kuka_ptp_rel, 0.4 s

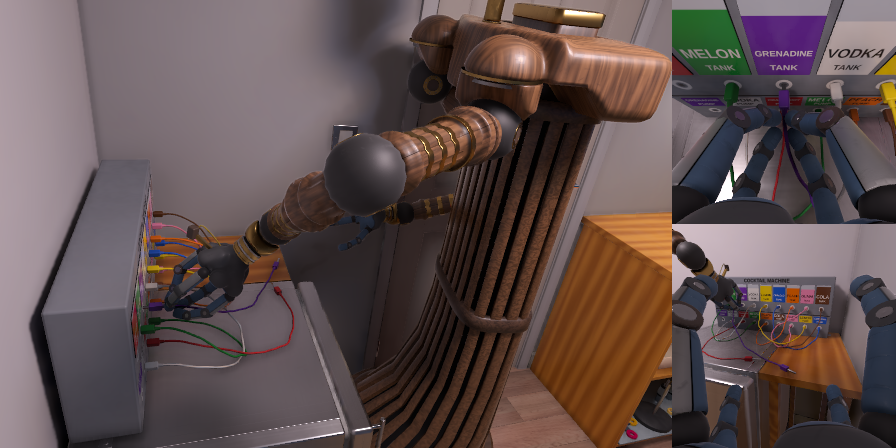R joints 5 -59 10 126 134 -52 3, 318 -180 155, 88 45 17, 44 -59 -68, 195, tips 0 -110 179, 109 0 179, 0 109 179, -109 0 179. L joints 52 95 -129 125 13 -68 -108, 702 306 153, 75 15 -64, 59 -60 54, 13, tips 0 16 179, 18 0 179, 0 -17 179, -18 0 179. Torso joints 442. Base. Camera 485 1170 810, -11 -88 -45, -99 7 10

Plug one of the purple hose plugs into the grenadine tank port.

L: PTP_REL {A1 -0.42, A2 0.30, A3 0.39, A4 -1.82, A5 0.87, A6 1.62, A7 -0.52}
L: GRIP(7.1)
L: SET_thumb({thumb_x 0.0, thumb_y -1.7, thumb_z -1.0})
L: SET_index({index_x -0.4, index_y 0.1, index_z -0.5})
L: SET_middle({middle_x 0.0, middle_y 1.3, middle_z -1.4})
L: SET_ring({ring_x 1.1, ring_y 0.0, ring_z -1.2})
